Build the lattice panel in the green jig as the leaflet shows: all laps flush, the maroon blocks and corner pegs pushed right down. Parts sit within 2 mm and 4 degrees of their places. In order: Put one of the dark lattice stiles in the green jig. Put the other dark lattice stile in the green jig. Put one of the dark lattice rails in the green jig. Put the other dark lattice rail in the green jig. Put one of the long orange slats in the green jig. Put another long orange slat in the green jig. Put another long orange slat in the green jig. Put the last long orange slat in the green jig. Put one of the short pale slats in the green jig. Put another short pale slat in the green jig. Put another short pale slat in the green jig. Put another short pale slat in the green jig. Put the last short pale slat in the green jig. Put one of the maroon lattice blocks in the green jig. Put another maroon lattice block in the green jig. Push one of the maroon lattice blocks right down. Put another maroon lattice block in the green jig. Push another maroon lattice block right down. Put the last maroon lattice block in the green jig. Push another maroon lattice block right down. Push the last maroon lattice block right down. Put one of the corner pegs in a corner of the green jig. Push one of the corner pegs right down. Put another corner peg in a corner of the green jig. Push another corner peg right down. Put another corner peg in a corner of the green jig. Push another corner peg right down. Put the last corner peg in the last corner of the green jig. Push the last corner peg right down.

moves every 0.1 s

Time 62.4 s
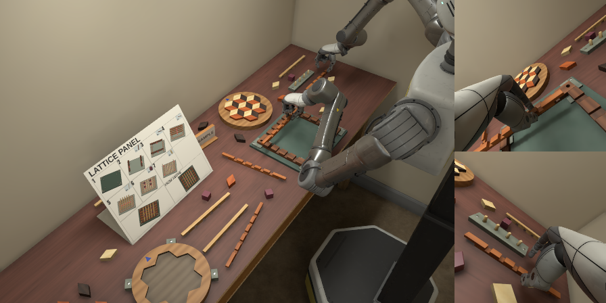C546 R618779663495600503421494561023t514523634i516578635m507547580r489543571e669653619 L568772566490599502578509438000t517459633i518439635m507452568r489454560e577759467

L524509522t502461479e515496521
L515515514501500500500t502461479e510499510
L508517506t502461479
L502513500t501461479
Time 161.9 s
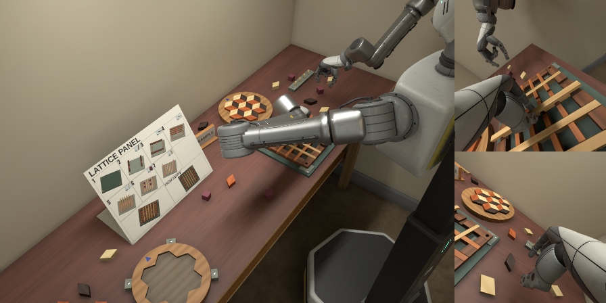C546 R608762609496600503421495561025t514522634i517579635m507547580r489543571e699660609 L575780550504600504440506421000t517461633i518440635m507452568r489453560e509706461

L500504500t502461479
L501504499t502461479
L501504499t502461479
L500504499t502461479
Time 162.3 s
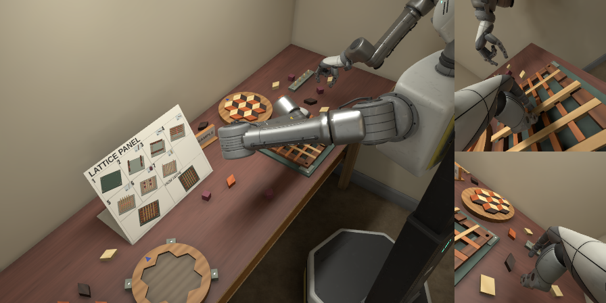C546 R608762609496600503421495561025t514522634i517579635m507547580r489543571e699660609 L575782551504600504439506421000t517461633i518440635m507452568r489453560e509707461

L500504499t502461479
L500504499t502461479
L500504499t502461479
L500504499t502461479
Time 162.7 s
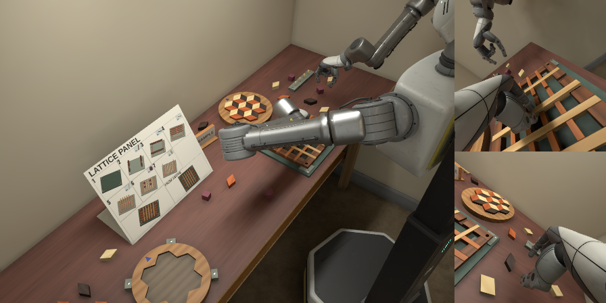C546 R608762609496600503421495561025t514522634i517579635m507547580r489543571e699660609 L575784551504600504439506421000t517461633i518440635m507452568r489453560e510708461

L501503499t502461479i510545468
L501503499t502461479
Lt502461479
L500500499t502461479i510545469
Lt502461480
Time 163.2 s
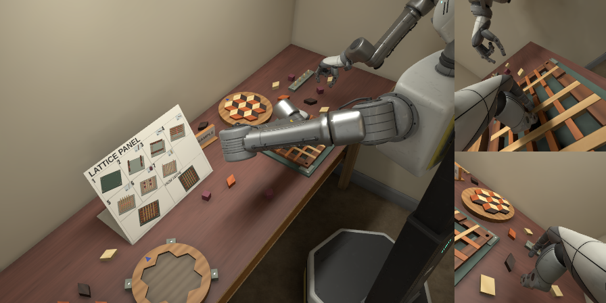C546 R608762609496600503421495561025t514522634i517579635m507547580r489543571e699660609 L575786551504600504440506421000t517461633i518440635m507452568r489453560e510709461

Lt502461480
Lt502461480
Lt500479492i505526488
Lt500500499i500501500
Lt500500499i500499500
Lt500500499i500499500
Li500500499
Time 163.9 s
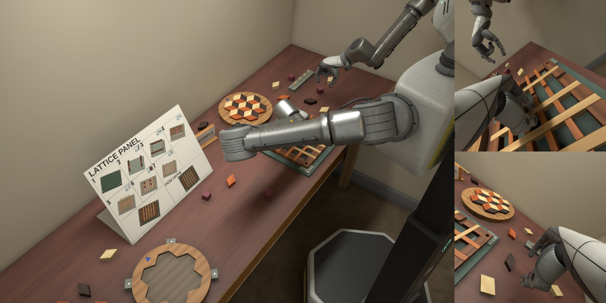C546 R608762609496600503421495561025t514522634i517579635m507547580r489543571e699660609 L575786551504600504440506421003t516463633i517438636m507452568r489453560e510709461

Lt500501500i500500499
L501497499t499504500i499496499m500500501
L501495499t498509501i499490500m500499504r500502505
L499491499500499500500t498510501i499487500m500501504r500501505
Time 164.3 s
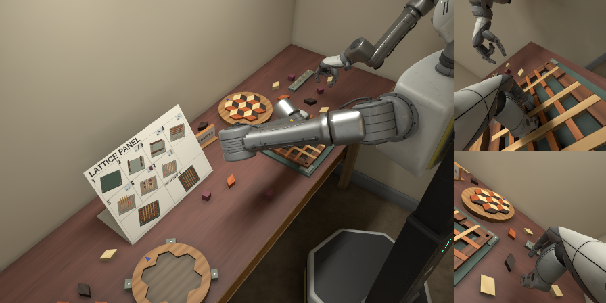C546 R608762609496600503421495561025t514522634i517579635m507547580r489543571e699660609 L575785551504600504440506420012t515469633i517431635m507451570r489454563e510709461

L497485499500497501500m499502508r500501506
L491477499501493502500i500495500m499501505r500501506
L483470499501487502500m500499504
L475471498501484503500m500500502r500502504
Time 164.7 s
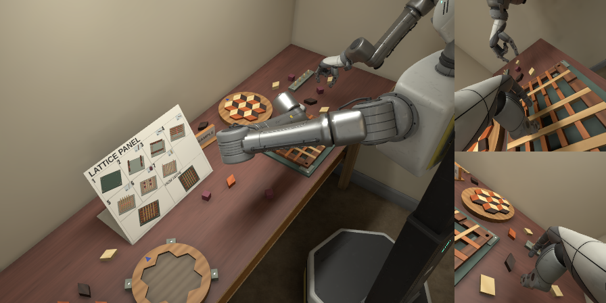C546 R608762609496600503421495561025t514522634i517579635m507547580r489543571e699660609 L569774551500600505452505413021t514474634i517423635m507452577r489456570e508706456

L469477499502483504500m500501504
L464482501502482505500m500501503
L460485502502481506500
L457487502502482506500
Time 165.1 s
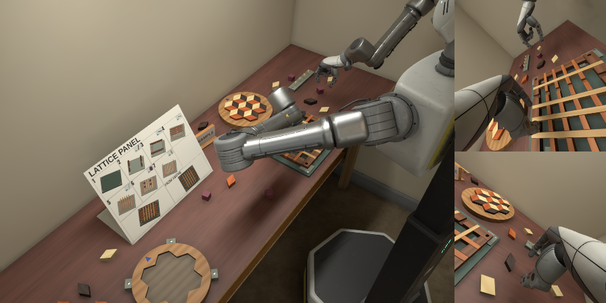C546 R608762609496600503421495561025t514522634i517579635m507547580r489543571e699660609 L552766551491599507477505403020t514475634i517423635m507454580r489457571e507705448

L455490502501482506500
L454491502501482506500e498494495
L454492503501483506500
L453494503500483506500
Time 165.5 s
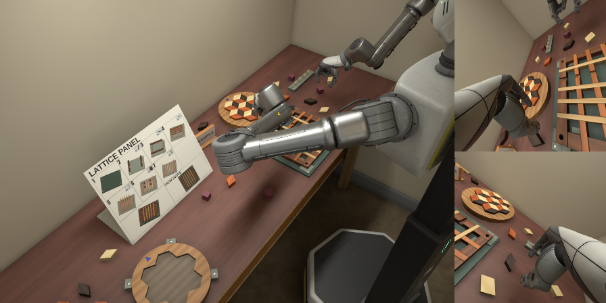C546 R608762609496600503421495561025t514522634i517579635m507547580r489543571e699660609 L531763552482598505503505400020t514475634i517423635m507453580r489457571e506703444

L452495503500482506500
L452497503499483506500
L452498504498483506500
L453499505498482506500
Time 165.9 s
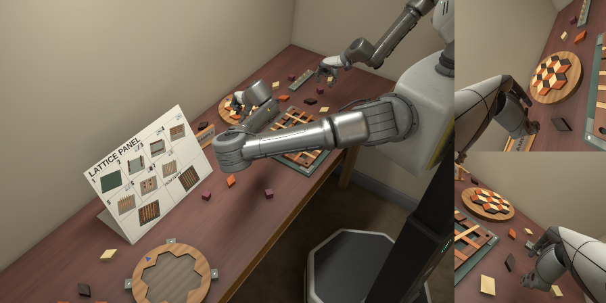C546 R608762609496600503421495561025t514522634i517579635m507547580r489543571e699660609 L510762554474597497529504404020t514475634i517423635m507453580r489457571e506702445

L454500506498482505500e501500518
L453501507498482505500e502501521
L453501508497483506500e503502524
L453502507497483506500e504503527
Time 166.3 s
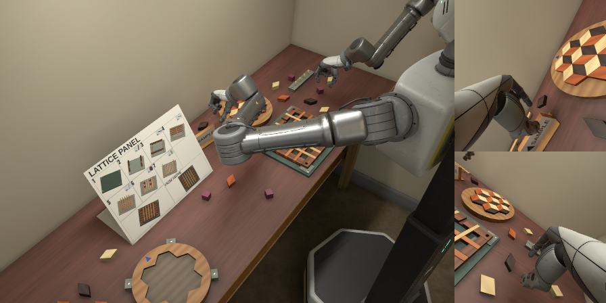C546 R608762609496600503421495561025t514522634i517579635m507547580r489543571e699660609 L488762556470594485553503415020t514475634i517423635m507453580r489457571e506702453

L452502507497483506500
L450504504497484505500
L449505500498485505500
L450511492499487504500
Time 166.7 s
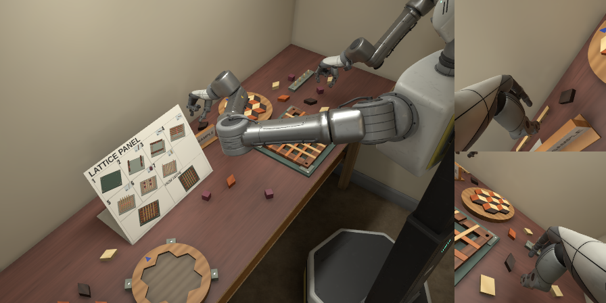C546 R608762609496600503421495561025t514522634i517579635m507547580r489543571e699660609 L466765557470592474572504430020t514475634i517423635m507453580r489457571e508703463

L455518485499490502500e505507511
L463524482500493501500e505509506
L474526484e505512503
L484523487500499501500
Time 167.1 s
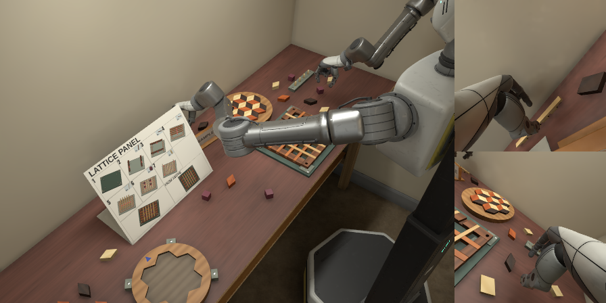C546 R608762609496600503421495561025t514522634i517579635m507547580r489543571e699659609 L451775550472591471578504437020t514475634i517423635m507453580r489457571e510707465

L491516491
L496509495
hold
hold
